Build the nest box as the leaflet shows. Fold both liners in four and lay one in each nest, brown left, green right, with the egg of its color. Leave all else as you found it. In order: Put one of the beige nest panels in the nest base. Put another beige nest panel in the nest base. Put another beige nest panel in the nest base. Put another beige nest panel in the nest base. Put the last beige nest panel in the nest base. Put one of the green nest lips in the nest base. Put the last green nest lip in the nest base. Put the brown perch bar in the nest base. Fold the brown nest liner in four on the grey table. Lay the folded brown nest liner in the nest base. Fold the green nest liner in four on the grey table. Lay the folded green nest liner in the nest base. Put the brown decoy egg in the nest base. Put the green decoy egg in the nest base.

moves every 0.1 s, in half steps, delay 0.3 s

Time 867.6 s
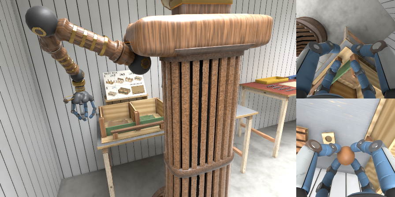C517 R545613665500600500403500524039t500471678i530500679m500530679r471500679e637522617 L386605504500600500402500479044t500532679i531500679m500468679r469500679e399471423

R450486458498504501500
R447492457498504501500
R446494460e456500510
R444496461500504500500e453496511
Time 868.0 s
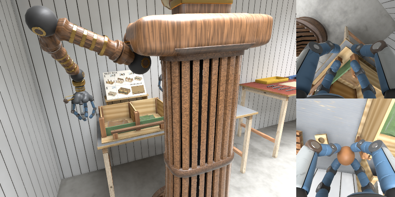C517 R535608656500600500404500527039t500471678i530500679m500530679r471500679e632519619 L386605504500600500402500479044t500532679i531500679m500468679r469500679e399471423

R442496460e450500510
R447498462501502502500e452504509
R468498476501502502500
hold
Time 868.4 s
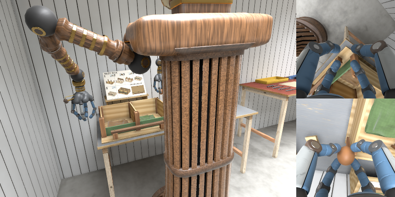C517 R522607647500600500405500530039t500471678i530500679m500530679r471500679e623519621 L386605504500600500402500479044t500532679i531500679m500468679r469500679e399471423

R504498498
hold
hold
hold
